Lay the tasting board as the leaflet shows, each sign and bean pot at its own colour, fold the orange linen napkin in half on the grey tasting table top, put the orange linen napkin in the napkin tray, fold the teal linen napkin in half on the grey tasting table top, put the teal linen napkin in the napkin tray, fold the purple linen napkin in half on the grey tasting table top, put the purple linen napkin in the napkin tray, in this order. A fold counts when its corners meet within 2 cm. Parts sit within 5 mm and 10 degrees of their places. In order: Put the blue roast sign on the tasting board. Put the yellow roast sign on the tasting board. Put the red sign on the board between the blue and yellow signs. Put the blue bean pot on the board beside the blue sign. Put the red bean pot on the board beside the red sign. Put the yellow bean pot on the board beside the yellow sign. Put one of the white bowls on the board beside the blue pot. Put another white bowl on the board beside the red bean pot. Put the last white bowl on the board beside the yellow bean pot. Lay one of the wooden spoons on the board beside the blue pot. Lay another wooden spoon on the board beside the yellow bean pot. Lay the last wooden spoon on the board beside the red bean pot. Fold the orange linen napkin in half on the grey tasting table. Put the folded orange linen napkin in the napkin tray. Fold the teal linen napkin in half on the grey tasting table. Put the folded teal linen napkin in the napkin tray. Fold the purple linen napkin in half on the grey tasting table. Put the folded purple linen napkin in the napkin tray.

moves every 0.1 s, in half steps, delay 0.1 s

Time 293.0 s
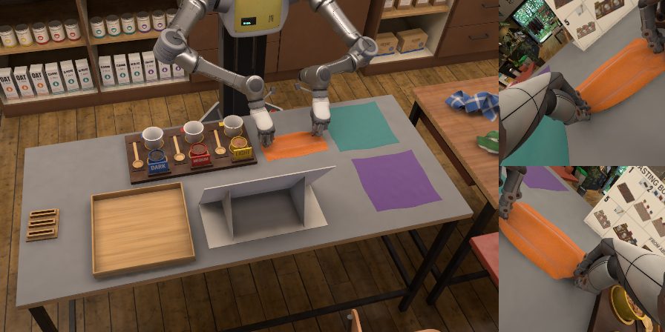C547 R529845604501600498538498407002t517541635i526558636m507559636r490543571e436767650 L579846618500600499485501599000t517459636i526446636m508444636r489454560e636809709

Rt501506500i499493498m500494499 Lt503475491
Rt500502499m500493499 Lt503475491
Rt501505499i498496499m500498499 Lt503475491
Rt501511497i498494498m500496498r500500499 Lt503475491
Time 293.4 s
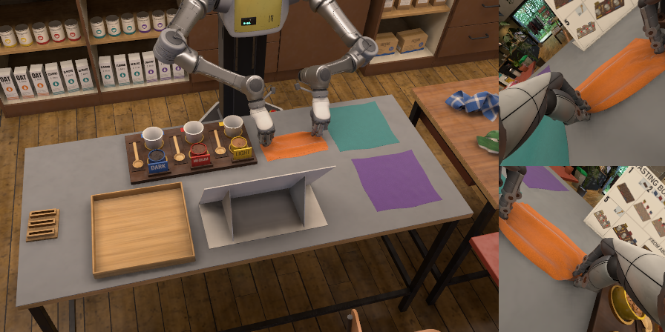C547 R529845604501600498538498407000t517540636i527555636m507556636r490543571e436767650 L579846619500600499485501599000t517459636i526446636m508444636r489454560e636809709

Rt502516495i497493497m499494496r500500497 Lt503475491
Rt502515495m499494497 Lt503475491
Rt502515495r500500497 Lt503475491
Rt502514495r500500497 Lt503475491
Rt502514496i498491497r500500497 Lt503475491
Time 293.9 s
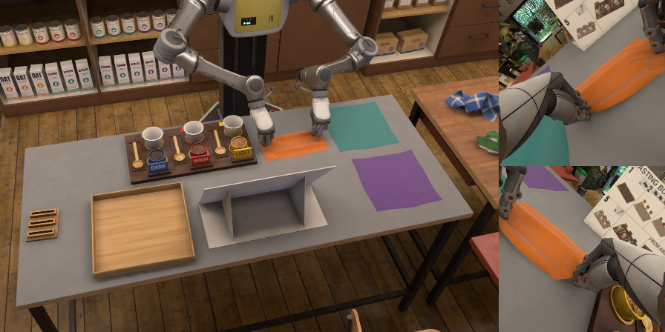C547 R529845604501600498538498407000t517541635i526556636m507556636r490543568e436767650 L579846618500600499485501599000t517459636i526446636m508444636r489454560e636809709

Rt502514496r500500497 Lt503475491
Rt502514496r500501497 Lt503475491
Rt502514495r500501497 Lt503475491
Rt502514495r500501497 Lt503475491
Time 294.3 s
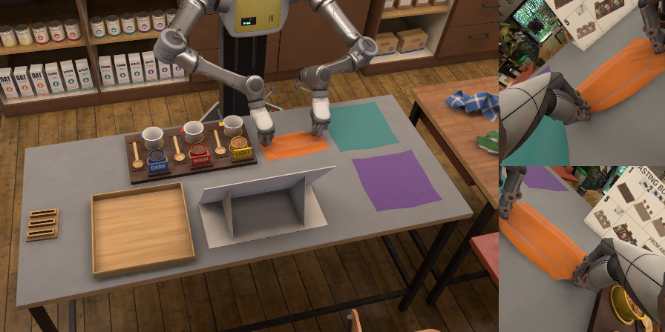C547 R529845604501600498538498407000t517541635i527555636m507556636r490544564e436767650 L579846618500600499485501599000t517459636i526446636m508444636r489454560e636809709

Rt502514495 Lt503475491
Rt502514496r499501499 Lt503475491
Rt502514496r499502499 Lt503475491
Rt502514496 Lt503475491
Rt502514495 Lt503475491
Rt502514495 Lt503475491
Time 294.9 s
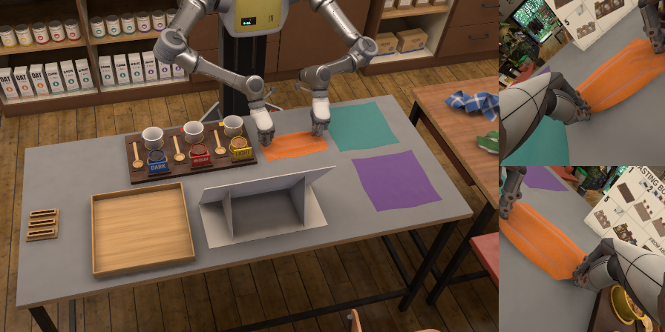C547 R529845604501600498538498407000t517541635i527555636m507556636r489547560e436767650 L579846618500600499485501599000t517459636i526446636m508444636r489454560e636809709

Rt502514495 Lt503475491
Rt502514496 Lt503475491
Rt502514496 Lt503475491
Rt502514496 Lt503475491
Rt502514495 Lt503475491
R500496500t502519493i496490496m499491495 L502498499t503475491
R500490497t502521492i496489496 L500490497t503475491
R502484496t502521493 L501484494t503475491
R502478496t502520493 L501478494t503475491
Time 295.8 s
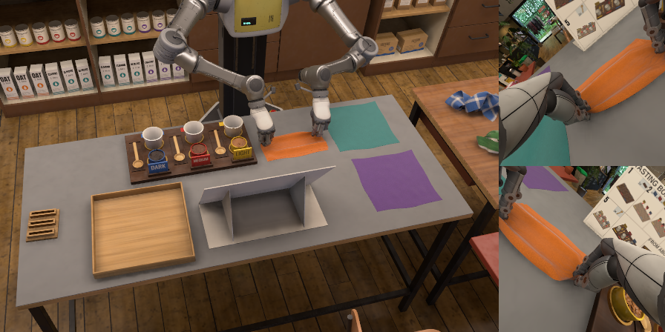C547 R529844604501600498538498408000t517542635i527555636m506555635r489547560e436766650 L580845618500600499485500599000t517459636i526446636m508444636r489454560e636809709

R500472497t502521493e504480499 L502472496t503475491
R499470496t502520492e509474498 L502468493t503475491
R501466494501502502500t502520492m500491495e509474498 L502466493t503475491
R502460493501504502500t502520492 L501462492t503475491
